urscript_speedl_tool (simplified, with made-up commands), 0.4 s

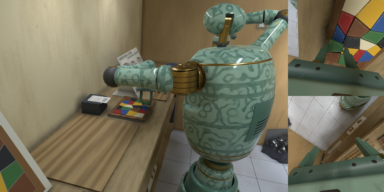R 477 274 1291, 0 100 0, -77 0 -64, 110. L 35 525 1134, 0 100 8, -99 -1 15, 46. Base. Camera 585, 2 40 92, 100 -4 0

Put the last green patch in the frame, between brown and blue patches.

right: speedl(in_tool([0.000, 0.000, 0.000, 0.00, 0.00, 0.00]), a=5)
right: rq_move(0)
left: speedl(in_tool([-0.051, 0.003, 0.040, 0.03, -0.03, 0.27]), a=5)
left: rq_move(158)
set_base([0.000, 0.000, 0.000])
